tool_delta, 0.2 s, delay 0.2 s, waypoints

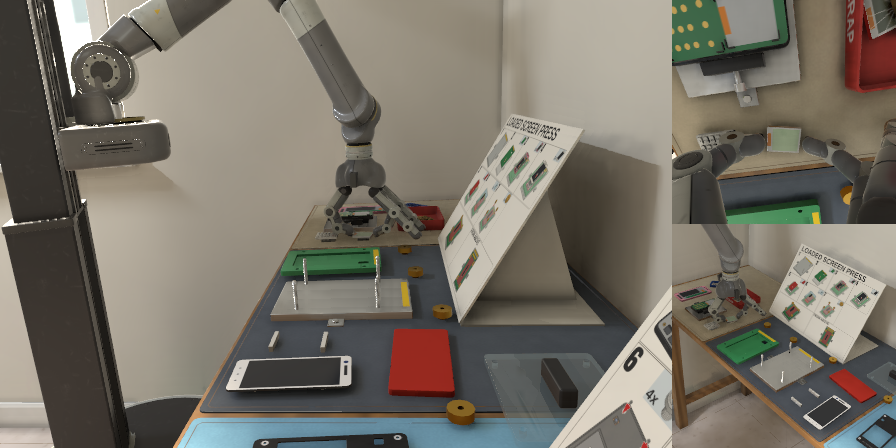R 43 314 1111, 0 100 0, 96 0 -28, 44, tips 0 -35 158, 30 125 157, 0 33 160, -30 125 157. Camera 326, -2 25 97, 100 6 0

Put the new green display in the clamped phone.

R500500499500500500475t500514500i500500500m500487499r500499501
